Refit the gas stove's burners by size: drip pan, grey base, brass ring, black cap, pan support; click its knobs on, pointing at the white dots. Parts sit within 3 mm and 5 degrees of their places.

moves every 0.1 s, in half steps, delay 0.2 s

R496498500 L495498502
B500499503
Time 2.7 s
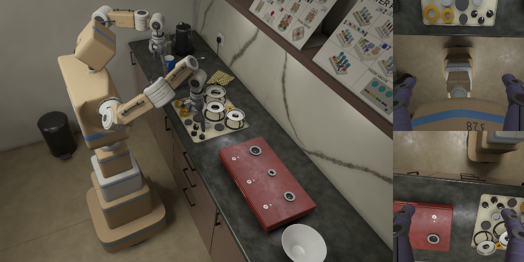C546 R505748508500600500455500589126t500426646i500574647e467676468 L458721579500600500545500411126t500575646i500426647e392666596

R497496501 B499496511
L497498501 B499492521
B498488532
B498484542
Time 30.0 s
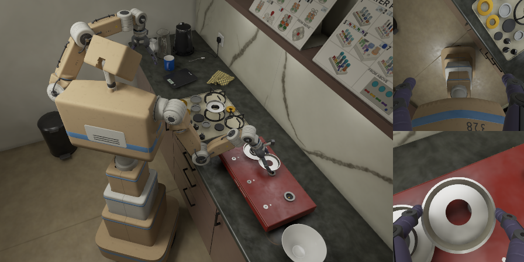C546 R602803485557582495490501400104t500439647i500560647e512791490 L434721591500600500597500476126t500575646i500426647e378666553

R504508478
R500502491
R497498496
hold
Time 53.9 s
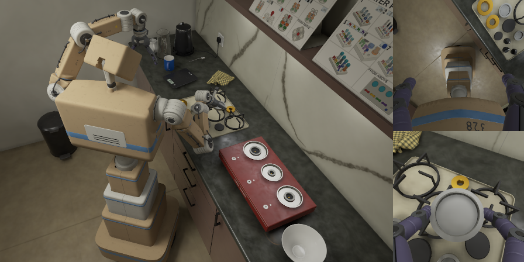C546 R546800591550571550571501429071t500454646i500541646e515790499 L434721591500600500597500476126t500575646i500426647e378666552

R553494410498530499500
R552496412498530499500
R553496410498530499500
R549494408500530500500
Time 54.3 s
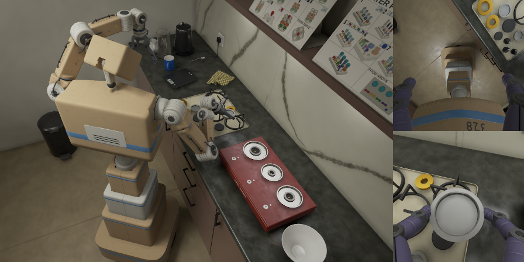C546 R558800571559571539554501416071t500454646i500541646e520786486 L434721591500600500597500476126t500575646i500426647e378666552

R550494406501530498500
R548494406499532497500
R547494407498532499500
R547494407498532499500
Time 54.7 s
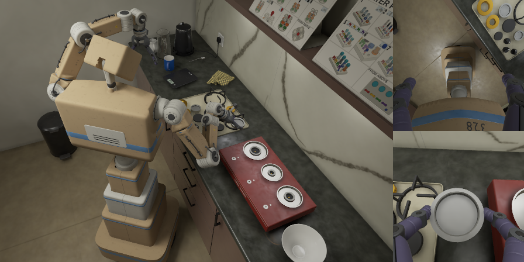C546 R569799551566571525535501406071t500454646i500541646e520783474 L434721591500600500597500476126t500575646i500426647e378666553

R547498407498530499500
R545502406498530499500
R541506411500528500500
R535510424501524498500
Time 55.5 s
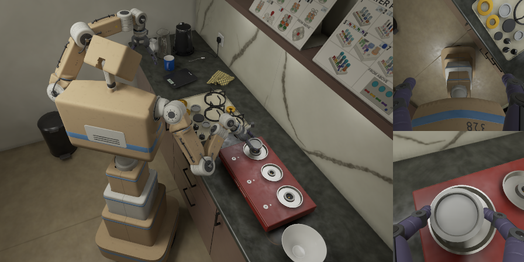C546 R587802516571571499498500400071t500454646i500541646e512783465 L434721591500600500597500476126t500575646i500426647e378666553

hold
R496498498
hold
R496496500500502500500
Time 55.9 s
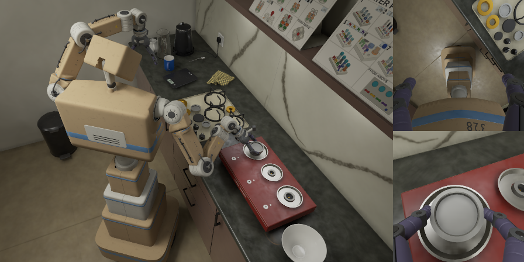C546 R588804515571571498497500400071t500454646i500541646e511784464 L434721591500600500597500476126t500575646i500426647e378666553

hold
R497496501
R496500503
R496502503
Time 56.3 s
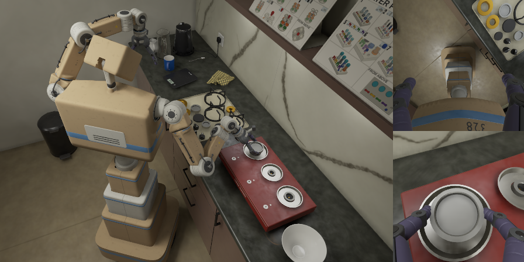C546 R588804515570571497496500400071t500454646i500541646e512783464 L434721591500600500597500476126t500575646i500426647e378666553

R497504501
R497506501
R496506500
R496506500
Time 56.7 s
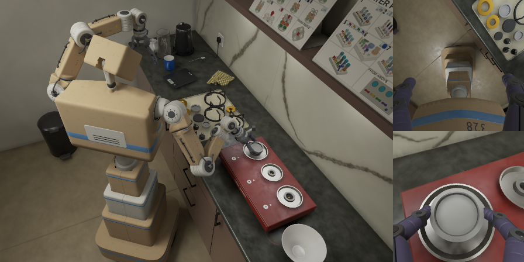C546 R588806516570571497496500400071t500454646i500541646e512783464 L434721591500600500597500476126t500575646i500426647e378666553

R496506498
R496506498
R496506498
R496496498t500513499i500482497
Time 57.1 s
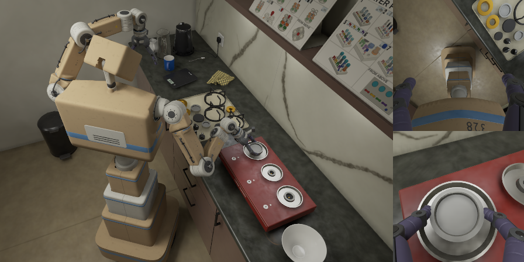C546 R588808516571571497496500400071t500454646i500541646e512783464 L434721591500600500597500476126t500575646i500426647e378666553

Rt500501500i500499500
Rt500498500i500502500
Rt500496500i500504500
Rt500492500i500509500
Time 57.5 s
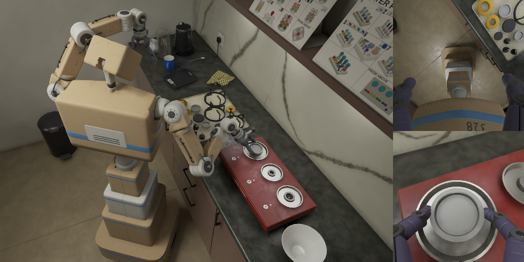C546 R588808516570571497496500400074t500453646i500543646e511783464 L434721591500600500597500476126t500575646i500426647e378666553

Ri500510500
Rt500498500i500506500
hold
hold
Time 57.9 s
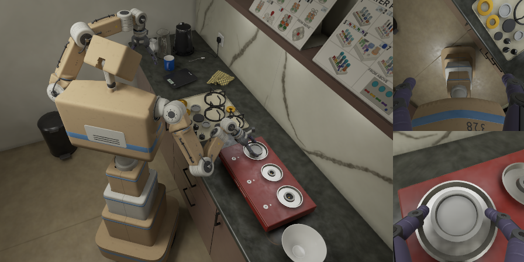C546 R588808516570571497496500400090t500445646i500551647e511783464 L434721591500600500597500476126t500575646i500426647e378666553

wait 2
R497484501
R495470506500498500500t500508500i500494500
R490458522500492500500i500489500
R482456542501486503500
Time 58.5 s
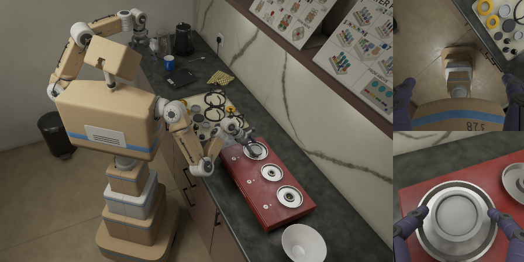C546 R588806516570571497496500400088t500447646i500552647e513783464 L434721591500600500597500476126t500575646i500426647e378666553

R473468569500478504500t500501500i500495500
R466486588500472504500i500497500
R457502597500468504500t500500501
R455512594500466504500t500502500
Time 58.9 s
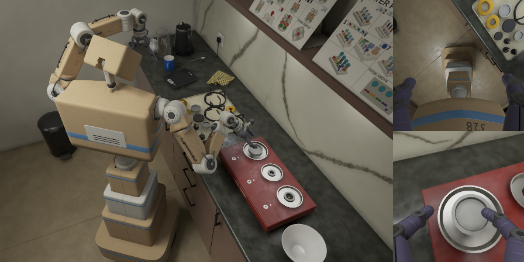C546 R584799528569572506509500400072t500454646i500543647e516784472 L434721591500600500597500476126t500575646i500426647e378666553

R447518592499466506500t500504500
R439520588499466506500
R434522581499466506500i500494500
R428522576499466506500t500508499i500485498
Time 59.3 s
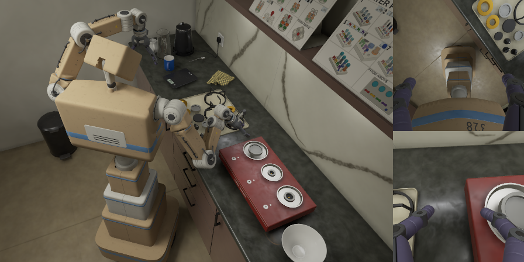C546 R574803549562575521533500406069t500456646i500541647e514789482 L434721591500600500597500476126t500575646i500426647e378666552

R418522567497466505500t500501500i500501500
R412520562498466504500
R408520553498466504500
R405520545497466505500i500504500
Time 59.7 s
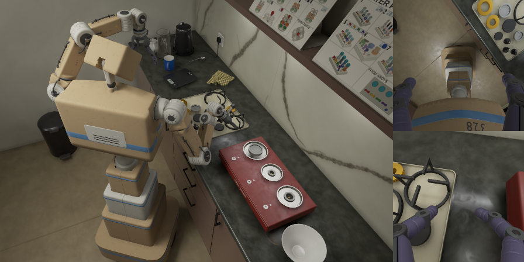C546 R557809566552578534556499417057t500461646i500535646e509793489 L434721591500600500597500476126t500575646i500426647e378666552

R403522540497466505500
R405520536497468505500
R415516528498472504500
R433512519499478502500
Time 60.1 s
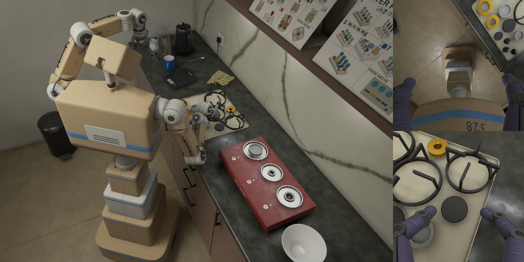C546 R537814576540581544575499434066t500459646i500541647e502795491 L434721591500600500597500476126t500575646i500426647e378666552

R455508511499484502500
R470504508499490502500
R485500504
R493496501500498500500
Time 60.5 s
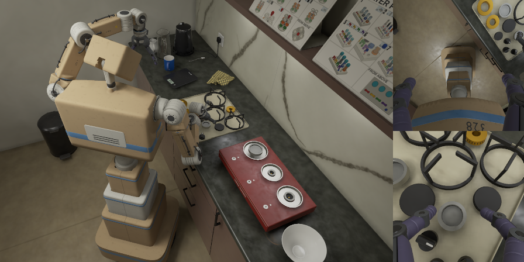C546 R524817580532582548584500446066t500458646i500541646e499796491 L434721591500600500597500476126t500575646i500426647e378666552

R496496498
hold
hold
hold
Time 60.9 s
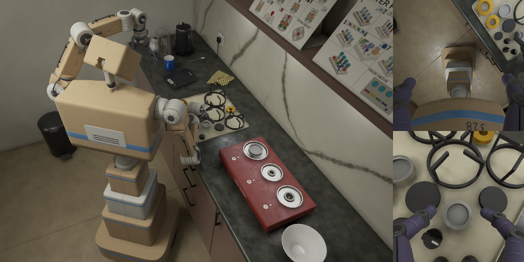C546 R523817581531582549585500447066t500459646i500541646e498797491 L434721591500600500597500476126t500575646i500426647e378666552

R498506499500496500500
R496518498500494500500
R496534498500496500500
R499542497500498500500
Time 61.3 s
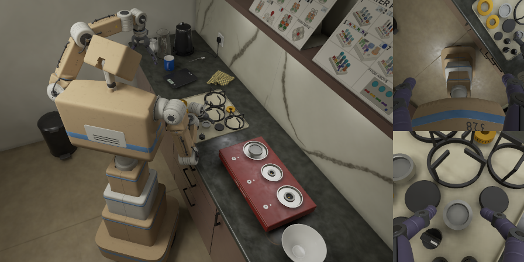C546 R523819581529582549586500449066t500459646i500541646e493798491 L434721591500600500597500476126t500575646i500426647e378666552

R497534496
R496520498
R499508497
hold
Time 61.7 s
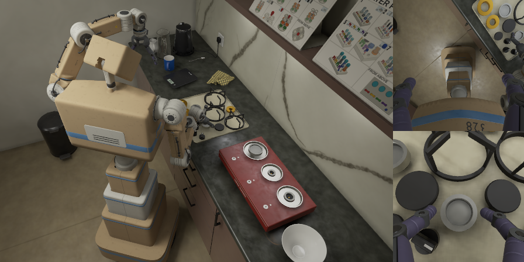C546 R523827581529582549586500450066t500459646i500541646e485799491 L434721591500600500597500476126t500575646i500426647e378666552

hold
Rt500505500i500495500
hold
Rt500505500i500495500
Rt500505500i500495500
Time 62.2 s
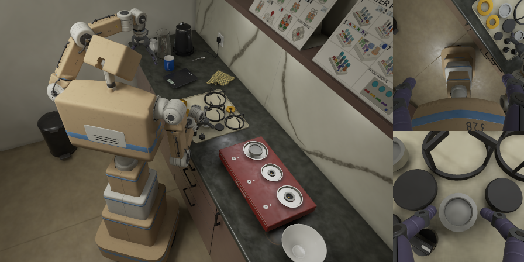C546 R523828580529582549586500450062t500461646i500539646e485799490 L434721591500600500597500476126t500575646i500426647e378666552

Rt500505500i500495500
Rt500505500i500495500
Rt500501500i500499500
Rt500509498i500486497
Rt500517495i500474493
Rt500523493i500466489
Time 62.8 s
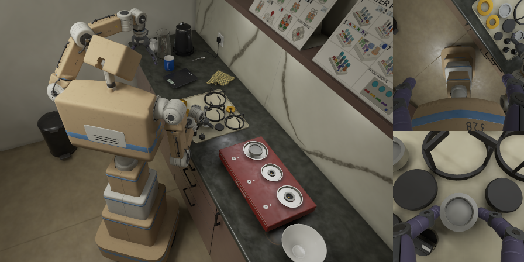C546 R523828580529582549586500450052t500466646i500535647e485799490 L434721591500600500597500476126t500575646i500426647e378666552

Ri500468489
Rt500523493i500466489
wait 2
R498486499
R501470498
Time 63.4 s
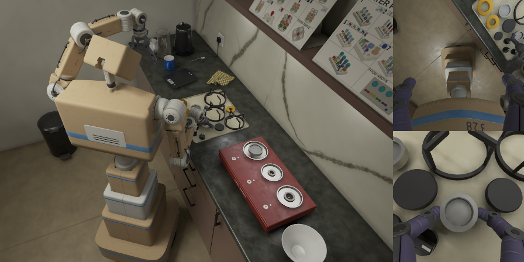C546 R523828580529582549586500450048t500468646i500533646e485799490 L434721591500600500597500476126t500575646i500426647e378666552

R512450493500504500500
R527434486500510500500
R548432479500516500500
R569438469500522500500
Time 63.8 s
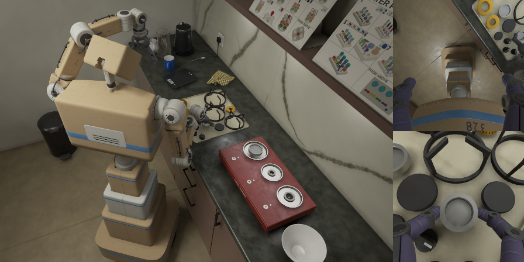C546 R525820580530582549585500448048t500468646i500533646e491798492 L434721591500600500597500476126t500575646i500426647e378666552

R580450463500526500500
R587462458500528500500
R589472454498528499500
R588476452499528497500
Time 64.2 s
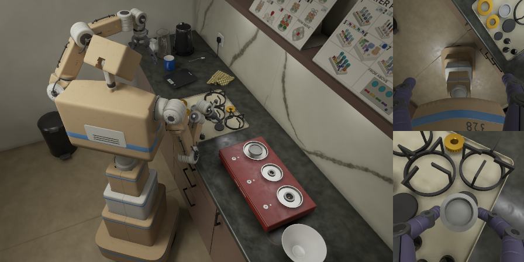C546 R541809573537582543575501434048t500468646i500533646e498797496 L434721591500600500597500476126t500575646i500426647e378666552

R588480447499528497500
R585480444501528498500
R581480439500528500500
R576480435498526499500
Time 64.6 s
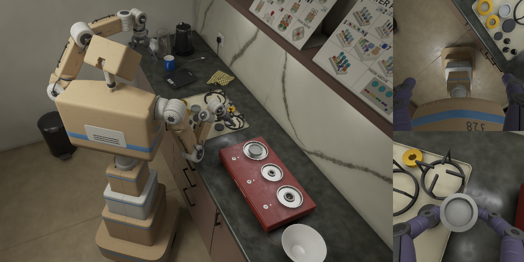C546 R561805562545582535560501420048t500468646i500533646e504795498 L434721591500600500597500476126t500575646i500426647e378666552

R572478430499526497500
R571478423499526497500
R564480418498526499500
R556480416498526499500
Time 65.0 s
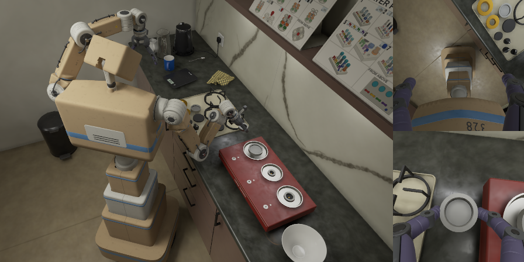C546 R578801547551582526544501410048t500468646i500533646e510793497 L434721591500600500597500476126t500575646i500426647e378666552

R549480413499526497500
R545478408499526497500
R536480407498524499500
R534478403498524499500
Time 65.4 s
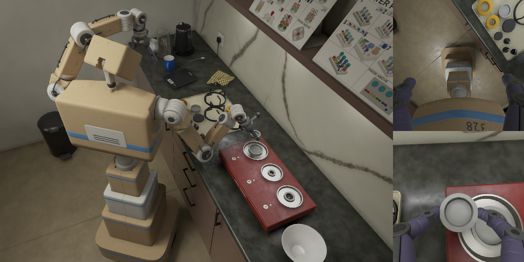C546 R591797528555582515526501403048t500468646i500532646e514790493 L434721591500600500597500476126t500575646i500426647e378666552

R528480400498524499500
R527480400498524499500
R523486398500526500500
R519494400500524500500
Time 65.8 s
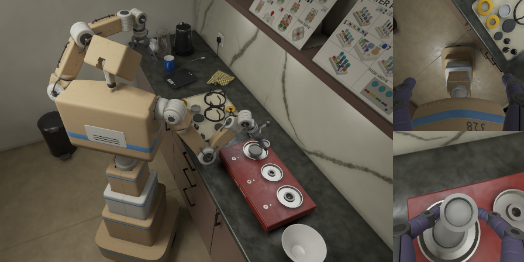C546 R598793507557582505508500400048t500468646i500533646e518788488 L434721591500600500597500476126t500575646i500426647e378666553

R516512408498522499500
R512528415498520499500
R506540441498514499500
R502544468498508499500
